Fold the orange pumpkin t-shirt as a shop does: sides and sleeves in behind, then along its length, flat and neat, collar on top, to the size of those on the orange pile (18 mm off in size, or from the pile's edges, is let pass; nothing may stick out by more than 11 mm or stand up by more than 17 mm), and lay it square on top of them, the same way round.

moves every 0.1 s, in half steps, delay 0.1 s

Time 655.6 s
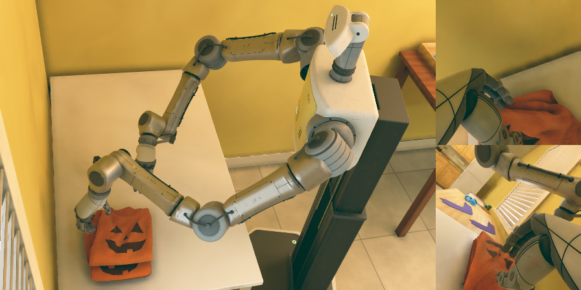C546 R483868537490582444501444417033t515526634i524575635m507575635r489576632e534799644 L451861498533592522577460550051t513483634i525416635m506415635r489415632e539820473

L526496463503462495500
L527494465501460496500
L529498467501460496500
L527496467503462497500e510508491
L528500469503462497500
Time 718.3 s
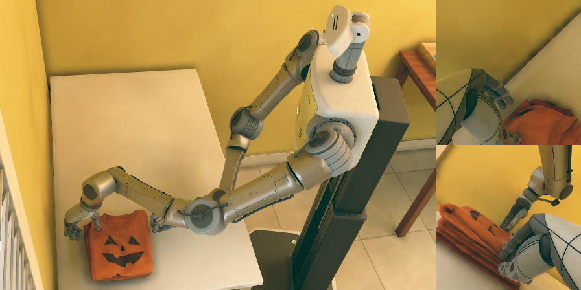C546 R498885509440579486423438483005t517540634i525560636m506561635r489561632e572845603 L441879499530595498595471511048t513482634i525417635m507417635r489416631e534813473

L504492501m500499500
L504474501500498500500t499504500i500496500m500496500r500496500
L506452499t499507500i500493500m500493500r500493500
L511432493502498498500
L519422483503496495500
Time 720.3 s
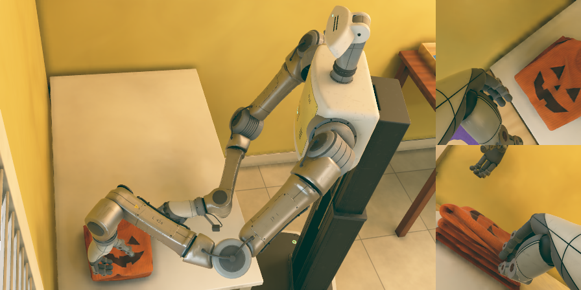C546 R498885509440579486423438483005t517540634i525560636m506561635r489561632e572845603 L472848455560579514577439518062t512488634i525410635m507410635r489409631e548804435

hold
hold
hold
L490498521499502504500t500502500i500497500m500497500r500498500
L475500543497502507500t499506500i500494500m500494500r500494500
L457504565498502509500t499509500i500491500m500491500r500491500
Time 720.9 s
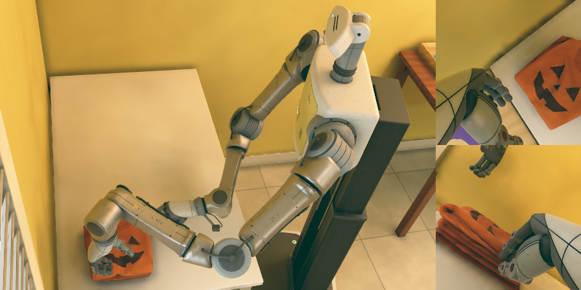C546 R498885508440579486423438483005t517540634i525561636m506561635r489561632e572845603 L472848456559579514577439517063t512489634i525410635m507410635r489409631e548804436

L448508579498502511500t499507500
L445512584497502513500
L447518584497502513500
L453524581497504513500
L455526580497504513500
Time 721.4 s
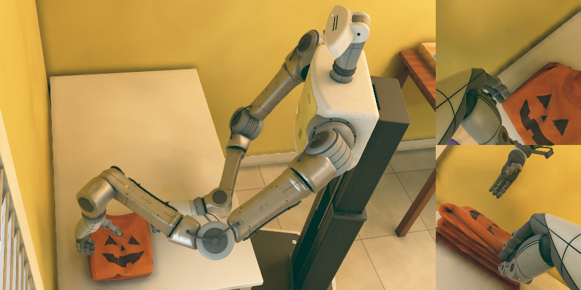C546 R497885509440579486423438483005t517540634i525560636m506561635r489561632e572845603 L458851475552584511583446517080t511497634i525401635m507401635r489400631e538805450

L457532580497502513500
L458538577497502513500
L462552574498502511500
L468564567498502509500
L481570550500502508500
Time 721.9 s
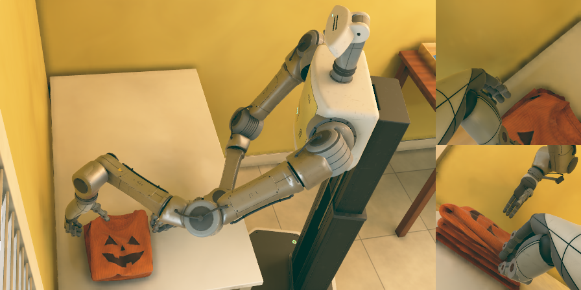C546 R498885509440579486423438483005t517540634i525561636m506561635r489561632e572845603 L445862495545589507588455516081t511497634i525401635m507401635r489400631e530806468

L492568528
L501558512
L503544505
L505524503498500502500
hold
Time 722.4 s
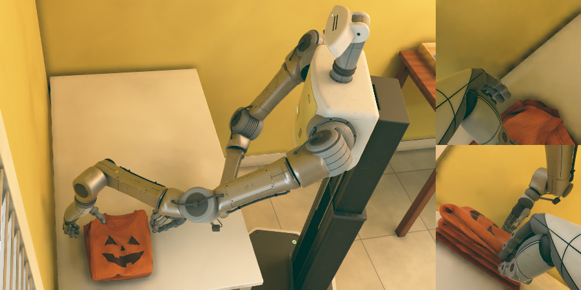C546 R498885508440579486423438483005t517540634i525560636m506561635r489561632e572845603 L442878502542590507589457515081t511497634i525401635m507401635r489400631e529809480

hold
hold
R500498502 L507498503
R498498502 L509498504
R497498503 L511498504
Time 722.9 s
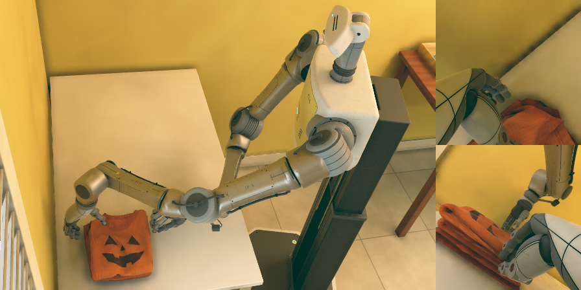C546 R497885509440579486423438483005t517540634i525560636m506561635r489561632e572845603 L442879502541591506590458515081t511497634i525401635m507401635r489400631e530810480

R497498503 L513498503
R496500501 L515498505
R496500501 L515498505e502502491
R496498501 L515498505
R497498503 L515498505
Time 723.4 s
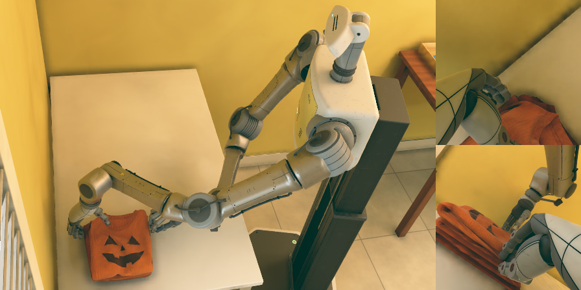C546 R496886509440579486423438483005t517540634i525560636m506561635r489561632e571845602 L445879503541591506590458515081t511497634i525401635m507401635r489400631e532812477

R497498503 L515498505502498500500
R497500503502502500500 L513498505
R496500501 L513498505
R496500501500500500500 L513498505
R495498503 L513498503
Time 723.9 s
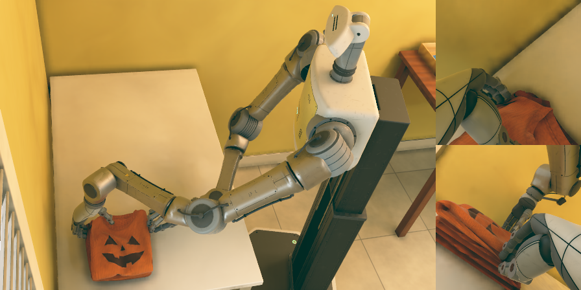C546 R494886509440579487423439483005t517540634i525561636m506561635r489561632e571844602 L448880504541591507590458515081t511497634i525401635m507401635r489400631e534814474

R497498503 L513498505
R498498502 L511498504
R500498502 L509498504
R500498502
hold
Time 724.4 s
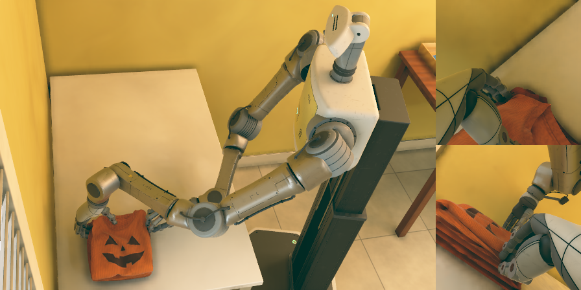C546 R493886509440579487423439483005t517540634i525560636m506561635r489561632e570844602 L450880505541591507590458515081t511497634i525401635m507401635r489400631e535816472

hold
L502498502
hold
Lm499500501
hold
hold
Lm500501500
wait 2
R500500502 L504498501500500498500
R501502504 L504496501501500496500m500501499
R501504504 L503496503501500494500
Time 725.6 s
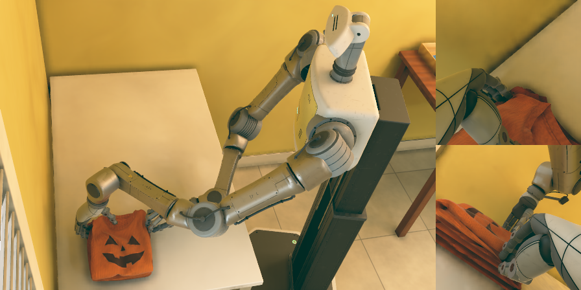C546 R493887509440579487423439483005t517540634i525560636m506561635r489561632e570844602 L451880505542590507589457515081t511497634i525401635m506401636r489400631e535816472

R501504504 L503494503500500492500
R500502502 L505494503500500492500m501500500
R498500502 L504494501502500491500
L504496501502500491500
R498498500 L505496503500500492500
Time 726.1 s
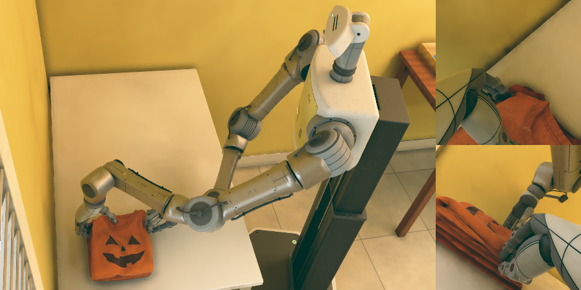C546 R493888509440579487423438483005t517540634i525560636m506561635r489561632e570844601 L451879505549587509586450515080t511497634i525401635m507401635r489400631e533813475

R496498501 L505496503500500492500
R494498501i500501500 L505496503502500491500
R494498501 L502494502501500494500
R496498499m500500501 L502494502501500494500
R496498499 L504496501
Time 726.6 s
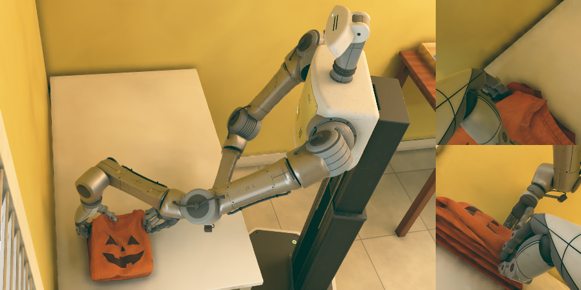C546 R491888509440579487423438483004t517540634i525559635m506561635r489561632e569843601 L452878505555583509582444514080t511497634i525401635m507401635r489400631e530810479

Ri500503501 L504496501502500498500
Rm500501500 L504498501500500498500
hold
hold
hold
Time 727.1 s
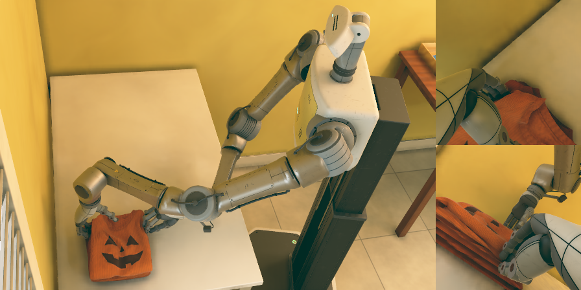C546 R491888509440579487423438483004t517540634i524561635m506561635r489561632e569843600 L452878505557582510580442514080t511497634i525401635m507401635r489400631e529809480

L502496502
R502496502 L502494502500502502500
R502494502i501502501m500501501 L502492502499502506500
R505492503 L500492502499500506500
R507492503i500499500 L498492500499500506500
R507492503500498500500m500499499 L498494500499500506500
